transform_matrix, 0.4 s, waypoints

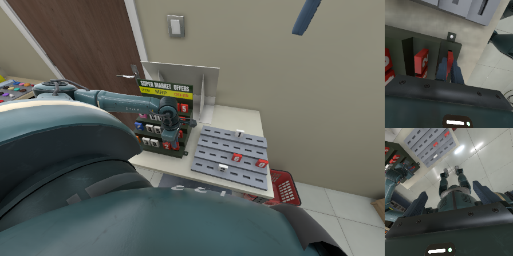R 288 -3 539, 0 0 -100, 0 -100 0, 110. L 325 321 76, 1 0 -100, -92 -39 -1, 11. Base. Head 37 47. Camera 93 48 558, 55 41 -73, 60 -80 0
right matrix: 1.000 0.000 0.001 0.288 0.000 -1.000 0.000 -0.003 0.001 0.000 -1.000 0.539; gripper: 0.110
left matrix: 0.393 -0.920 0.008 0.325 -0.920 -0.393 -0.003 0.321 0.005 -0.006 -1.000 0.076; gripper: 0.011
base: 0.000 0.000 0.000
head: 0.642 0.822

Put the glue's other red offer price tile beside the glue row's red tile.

left matrix: 0.393 -0.919 0.002 0.325 -0.919 -0.393 -0.007 0.322 0.007 0.001 -1.000 0.066; gripper: 0.000
head: 0.639 0.820
